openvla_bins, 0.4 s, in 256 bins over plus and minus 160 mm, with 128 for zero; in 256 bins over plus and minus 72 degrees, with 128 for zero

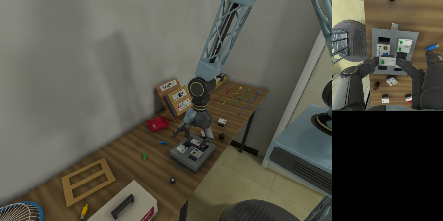R 141 142 750, 2 85 52, -77 -32 55, 41, tips 0 -34 176, 30 106 171, 0 31 178, -30 101 173. Camera 1431, -2 -85 -53

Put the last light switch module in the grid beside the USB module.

147 140 139 128 129 129 43 128 129 128 128 123 130 128 128 128 128 125 130
